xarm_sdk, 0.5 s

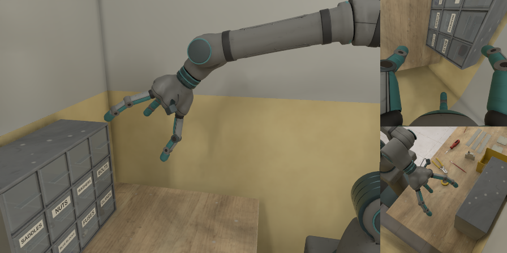R 607 -97 304, 68 0 -73, 71 -26 65, 184, tips 0 -101 179, 91 53 177, -86 50 179. Camera 292 640 578, 22 -92 -33, -97 -24 -1
arm.set_servo_cartesian([607.1, -96.9, 303.6, 138.3, -10.2, 78.9])
arm.set_gripper_position(849)
arm.move_thumb(0.0, -101.2, 179.4)
arm.move_index(90.6, 52.9, 176.7)
arm.move_middle(-86.3, 49.7, 179.3)

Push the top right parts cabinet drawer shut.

arm.set_servo_cartesian([574.1, -96.5, 315.0, 138.9, -10.1, 78.9])
arm.set_gripper_position(850)
arm.move_thumb(0.0, -106.4, 179.1)
arm.move_index(92.0, 53.4, 178.6)
arm.move_middle(-91.7, 52.8, 178.6)
